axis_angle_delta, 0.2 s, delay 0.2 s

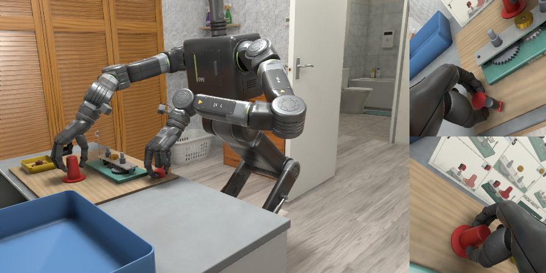R 655 1 52, 0 0 -100, 100 -9 0, 34, tips 15 23 124, 24 71 125, 6 71 125, -10 40 66, -22 39 59. L 466 174 25, 0 0 -100, -100 -4 0, 26, tips 15 -26 125, 24 -66 126, 6 -67 126, -10 -40 66, -21 -39 60. Base. Camera 996 966 361, -65 -72 -24, -74 68 -3

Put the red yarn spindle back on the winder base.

right position: 0.0 0.0 0.4; rotation: -0.11 0.09 0.99 0.3; gripper: 1.2; thumb: 0.3 3.2 -1.0; index: -0.2 -1.8 -0.4; middle: -0.1 -1.7 -0.5; ring: 0.0 0.0 -0.4; little: 0.1 0.1 -0.4
left position: 0.0 0.0 0.3; gripper: 0.8; thumb: 0.3 -3.2 -1.3; index: -0.3 1.7 -0.7; middle: -0.1 1.5 -0.7; ring: 0.0 0.0 -0.4; little: 0.1 0.0 -0.3
base: 0.0 0.0 0.0
